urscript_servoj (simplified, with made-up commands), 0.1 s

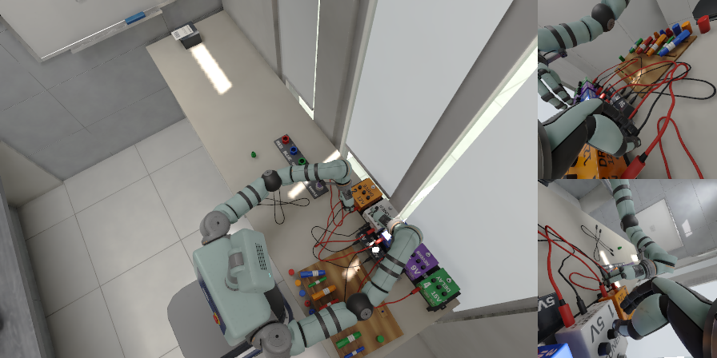R joints 93 31 -30 48 129 -100 -47, 681 -47 180, 27 27 -92, -26 95 20, 19, tips 12 23 104, 17 55 105, 4 54 105. L joints 86 35 -37 62 127 -106 -23, 628 78 99, 2 0 -100, 9 100 0, 6, tips 13 -29 104, 18 -47 105, 3 -47 105. Torso joints 142. Base. Camera 186 -268 1509, 15 40 -90, 86 -50 -8
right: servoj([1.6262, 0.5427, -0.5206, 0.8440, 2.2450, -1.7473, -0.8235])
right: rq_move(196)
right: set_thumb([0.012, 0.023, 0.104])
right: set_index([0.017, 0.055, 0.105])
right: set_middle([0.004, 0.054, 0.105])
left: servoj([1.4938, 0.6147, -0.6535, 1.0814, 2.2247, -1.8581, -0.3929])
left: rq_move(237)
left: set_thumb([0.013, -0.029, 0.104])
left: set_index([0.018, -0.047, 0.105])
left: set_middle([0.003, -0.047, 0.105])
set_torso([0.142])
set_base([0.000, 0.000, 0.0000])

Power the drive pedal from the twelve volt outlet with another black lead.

right: servoj([1.6269, 0.5425, -0.5205, 0.8420, 2.2455, -1.7481, -0.8245])
right: rq_move(197)
right: set_thumb([0.012, 0.023, 0.105])
left: servoj([1.5021, 0.6060, -0.6537, 1.0575, 2.2329, -1.8708, -0.4092])
left: rq_move(255)
left: set_thumb([0.013, -0.044, 0.099])
left: set_index([0.017, -0.037, 0.102])
left: set_middle([0.003, -0.044, 0.103])
set_base([0.000, 0.000, 0.0001])
